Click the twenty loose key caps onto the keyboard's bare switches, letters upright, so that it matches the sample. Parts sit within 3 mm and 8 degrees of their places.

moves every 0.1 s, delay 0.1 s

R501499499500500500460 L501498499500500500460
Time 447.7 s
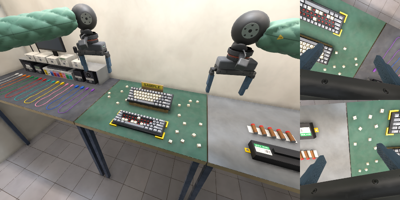C537 R570571356500600500401500515110e676534289 L437568396500600500401500516110e336531321

R502503505500501500460 L500503503500500500460
R503509513500502500460 L498510510500500500460
R504518525500503500460 L495520520500501500460
R506526535501505500460 L493528529500501500460
R507531540501506500460e490515519 L492531533500501500466
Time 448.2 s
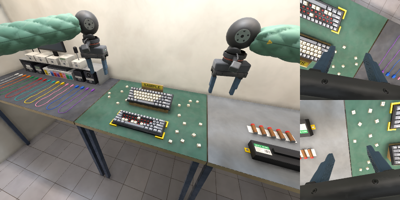C537 R572577365500600500402500519070e675537292 L435574403500600500401500516051e337533323

R507531541500506500460e489513520 L492532534501501500500
R507530540500505500470e488514521 L492531533501502500500
R507530540501505500500e486514522 L492531533
R508531541501506500500 L491533533501501501500e516510519
R508531541501506500500 L492533533501501501500e517509519
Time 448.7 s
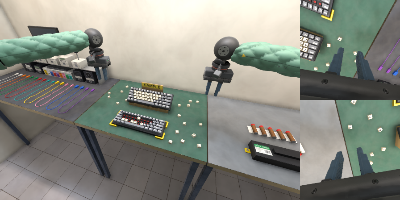C537 R575595387500600499404500529030e669543301 L430593422500600499402500519028e342539329

R508531541501506500500 L493532533501501500500
R507532541501506500500 L492533533501501500500
R507532541501506500500 L492532533501501500500
R507532541501506500500 L492532533501501500500
R507532541501506500500 L493533533501502500500e524515522
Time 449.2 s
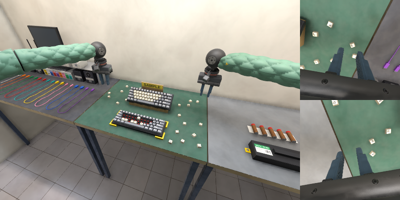C537 R579613409500600499408500540028e661551311 L425612440500600500402500521028e349545337

R507532540501506500500 L492533532e526515523
R507531537501506500500 L493531529e526517522
R506527531501505500500 L494528525501501500500e526517522
R504521522501504500500 L496521517
R503513512501503500500 L498512509501501500500
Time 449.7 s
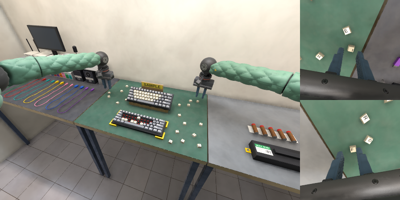C537 R582630429500600499413500549028e650560321 L421630456500600500403500523028e358552345

R501507504501502500500 L500506503
R501501501
hold
hold
hold
hold
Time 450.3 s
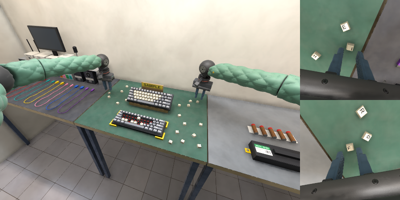C537 R582633432500600500414500552028e648562324 L421633458500600500403500524028e360554347

R501498499
R501497498 L501496498
R501496498
L501496498
hold
hold
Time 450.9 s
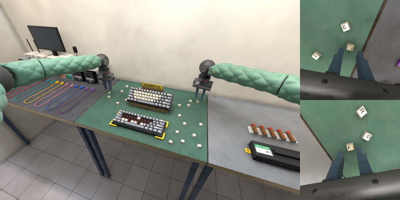C537 R582633431500600500414500552028e648562323 L421633458500600500403500524028e360554347

R501509499 L500508499
R501518499 L500518500
R501520500500501500500 L500520500
R500516500 L501515499
R500509498 L501507498
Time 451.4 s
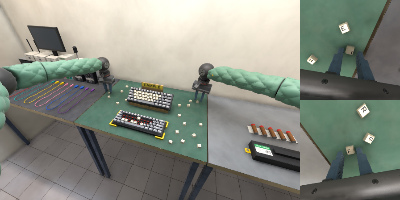C537 R582639432500600500415500552028e648565324 L420639458500600500403500524028e361557348

R500503498 L501503498
hold
hold
R501499499500500500472 L500498499500501501472
hold
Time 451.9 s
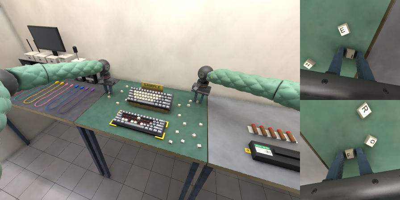C537 R582642432500600500415500552028e647566324 L421642458500600500403500524028e361558348

L501498499500500500500
hold
hold
hold
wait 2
R499493498500504500500
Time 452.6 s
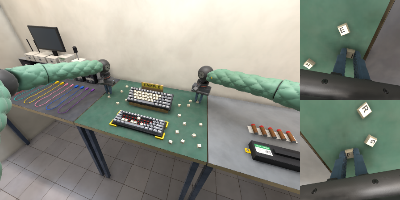C537 R582642432500600500415500552017e647566324 L421642458500600500403500524016e361558348

R498486496500509500500
R493479492501513500500
R488477487500517500500
R484479483500519500500e497494503
R482483481500519500500e497494503
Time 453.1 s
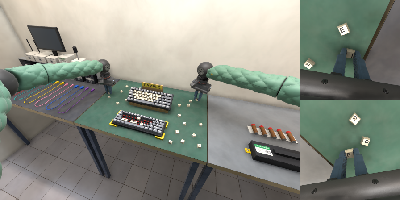C537 R578634428500600500429500570017e649563323 L421642458500600500403500524016e361558348

R480486481500519501500e495496505
R478488481499520501500
R477490481500519500500
R476491481500519500500
R476492482500519500500
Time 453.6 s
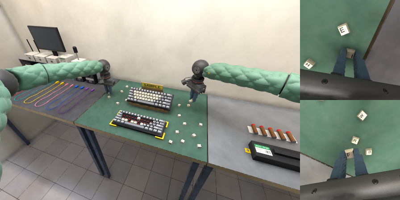C537 R566628418500600500458500591017e650559323 L421642458500600500403500524016e361558348

R475492482500520500500
R475493482500520501500
R475493482500519501500
R475495483500519500500
R475495484500519500500
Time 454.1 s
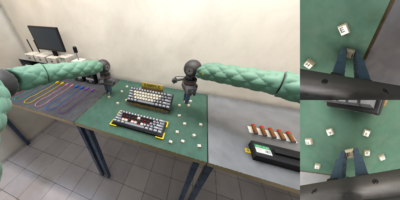C537 R552624409500600500494500600017e648558324 L421642458500600500403500524016e361558348

R474496485499519500500
R474496485499519501500
R473496485500519501500e486500511
R473496485500519500500e484500512 Le509503506
R472496486500519500500
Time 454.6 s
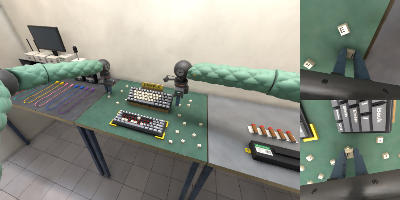C537 R538622401500600500530500595017e643557328 L421641458500600500403500524016e361558348

R473497487500519500500
R473498487500520500500
R472498487500520500500
R472498488500519500500
R472499489500519500500
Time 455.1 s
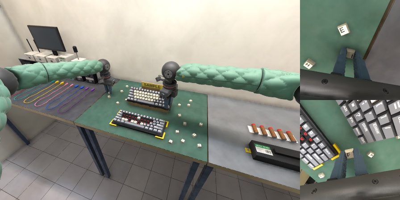C537 R522621394500600500562500578017e635557334 L421641458500600500403500524016e362557348

R471499489500519500500
R472499489500519500500
R471499490501519501500
R471500491501519501500
R471500491500519500500e474503513
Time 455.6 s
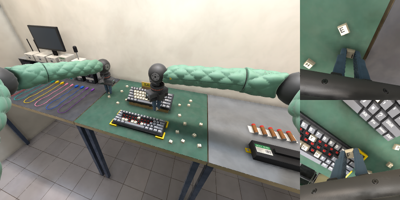C537 R506622389500600500586500551017e624558340 L421641458500600500403500524016e362557348

R472500492500519500500e472503513
R471501493500519500500e473506512
R471503493500519501500e474507511
R471504493500519501500e472509511
R471503494500519500500
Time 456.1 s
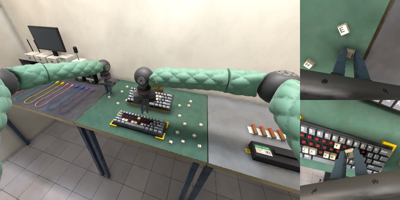C537 R490624385500600500599500516017e612559346 L421642458500600500403500524016e362557348

R472505495500519500500
R473508496501519500500
R478511497501519500500
R482513498500519500500
R490510499500514500500
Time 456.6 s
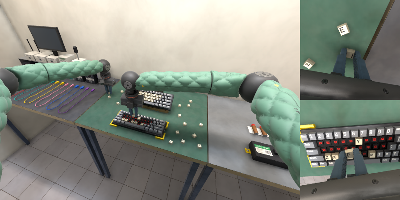C537 R476629383500600500598500480017e599563350 L421642458500600500403500524016e362557348

R496506499500509500500
R500503499500505501500
hold
hold
hold
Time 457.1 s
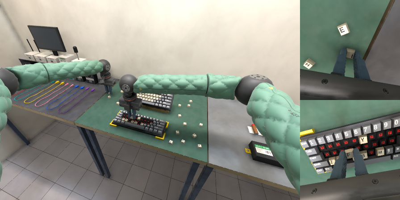C537 R474633383500600500595500468017e596565351 L421642458500600500403500524016e362557348

R500501498
R500504498
R501506498
R501504498
R501502499
R500500499500500500510
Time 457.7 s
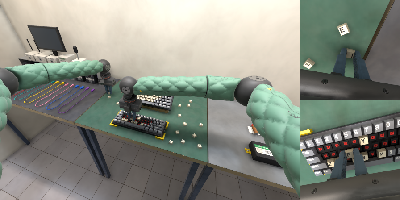C537 R474635383500600500595500468017e596567351 L421642458500600500403500524016e362557348

R500500499500500500503
R501498499
R501495499
R501491499
hold
